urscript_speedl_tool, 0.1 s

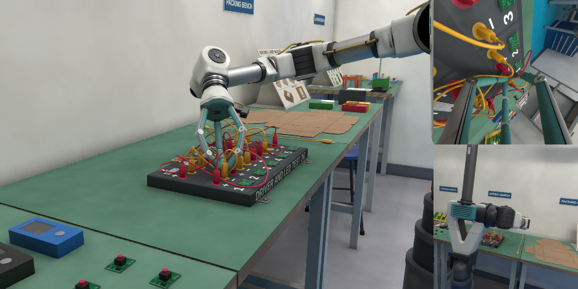R 17 255 812, 10 67 -73, 2 -74 -67, 0, tips 0 -1 197, 9 3 199, -8 4 199. Base. Camera 1102, 0 25 97, 100 -1 0

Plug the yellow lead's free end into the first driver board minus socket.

speedl(in_tool([-0.003, 0.005, -0.001, 0.00, 0.00, 0.00]), a=5)
rq_move(248)
set_thumb([0.000, 0.000, 0.000])
set_index([0.000, 0.000, 0.000])
set_middle([0.000, 0.000, 0.000])
set_base([0.000, 0.000, 0.00])
